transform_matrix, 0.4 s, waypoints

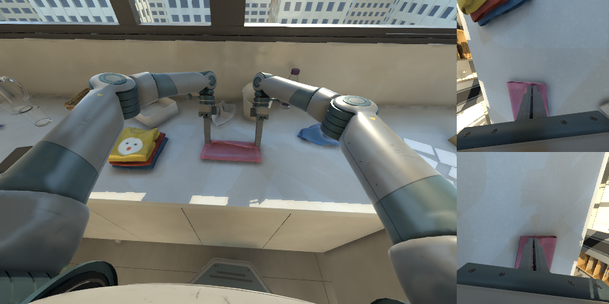R 655 -77 27, -47 -2 -88, -88 -4 47, 3. L 651 160 26, -47 -2 -88, 88 4 -47, 3. Base. Head 6 48. Camera 136 9 527, 67 7 -74, 10 -99 0
right matrix: 0.047 -0.882 -0.468 0.655 -0.999 -0.043 -0.019 -0.077 -0.003 0.469 -0.883 0.027; gripper: 0.003
left matrix: -0.051 0.883 -0.467 0.651 0.999 0.044 -0.024 0.160 0.000 -0.467 -0.884 0.026; gripper: 0.003
base: 0.000 0.000 0.000
head: 0.100 0.829

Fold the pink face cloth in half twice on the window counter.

right matrix: 0.047 -0.906 -0.421 0.658 -0.999 -0.043 -0.019 -0.077 -0.001 0.421 -0.907 0.028; gripper: 0.010
left matrix: -0.051 0.902 -0.429 0.654 0.999 0.047 -0.020 0.160 0.002 -0.429 -0.903 0.027; gripper: 0.013
